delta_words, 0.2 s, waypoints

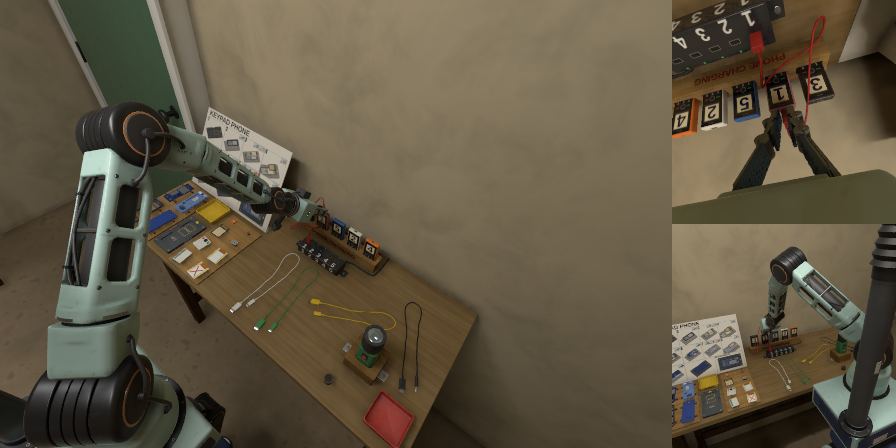R 0 732 734, 46 67 59, -79 0 61, 12. Base. Camera 867, 5 73 68, 100 -7 0

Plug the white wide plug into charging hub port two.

R left 2 near 3 open 11 B500500500
